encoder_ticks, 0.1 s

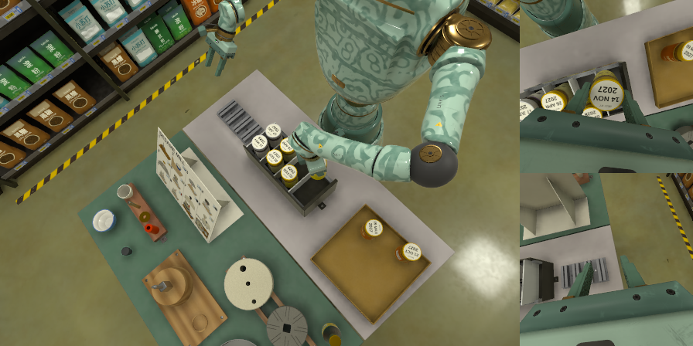R joints 34 86 -60 132 44 -58 -96, 410 -366 217, 64 0 -77, 1 -100 0, 50. L joints 100 34 -115 107 123 -90 68, 392 163 219, -16 8 -98, 48 88 0, 55. Torso joints 430. Base. Camera 656 395 1173, -11 -33 -94, -76 64 -13
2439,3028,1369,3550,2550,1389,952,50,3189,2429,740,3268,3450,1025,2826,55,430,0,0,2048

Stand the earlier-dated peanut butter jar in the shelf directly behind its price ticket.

2438,3029,1369,3550,2549,1390,952,50,3196,2388,734,3254,3460,1056,2934,47,430,0,0,2048
